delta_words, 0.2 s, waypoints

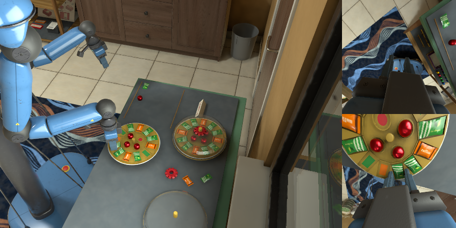R -243 1145 857, 0 100 0, 24 0 -97, 31. L -338 1090 1332, 19 98 9, 51 -2 -86, 30. Base. Camera 1211, 0 74 67, 100 0 0

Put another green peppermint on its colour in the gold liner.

R up 8 tipaway 0 L right 0 B500500500
